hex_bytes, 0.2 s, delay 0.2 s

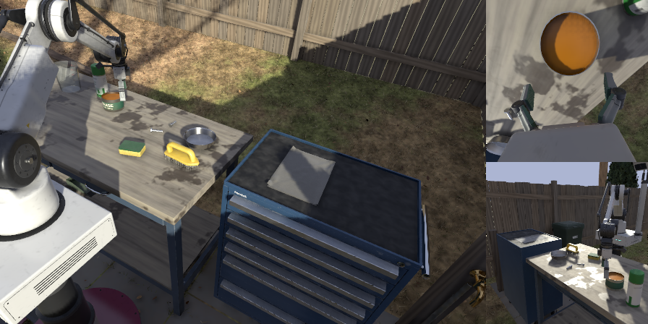R -547 689 1381, 0 100 1, -27 -1 96, 126. Base. Camera 1669, 7 61 79, 99 -11 0

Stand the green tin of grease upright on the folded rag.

8508149498108167FE000800800800
